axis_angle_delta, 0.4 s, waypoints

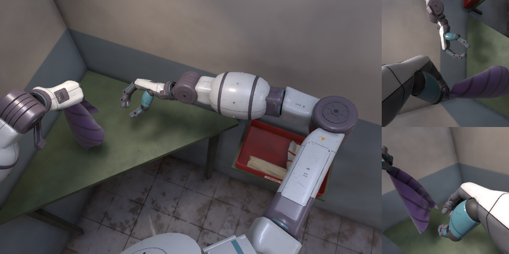R 720 -96 250, -16 75 -65, 98 21 1, 30, tips 21 33 153, 29 83 154, 6 83 154. L 742 80 420, 63 23 -74, -18 97 14, 0, tips 19 -53 153, 25 -67 155, 5 -60 154. Base. Camera 111 -87 1286, 40 -16 -90, -38 -92 0

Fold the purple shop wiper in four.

right rotation: -0.86 0.48 0.17 0.1; gripper: 3.1; thumb: 0.0 0.0 0.0; index: 0.0 0.1 0.0; middle: 0.0 0.0 0.0
left position: 0.0 0.0 0.0; rotation: 0.44 -0.13 -0.89 0.1; gripper: 0.0; thumb: 0.5 -2.6 -1.2; index: 0.3 2.2 -0.9; middle: 0.1 0.9 -0.5
base: 0.0 0.0 0.0
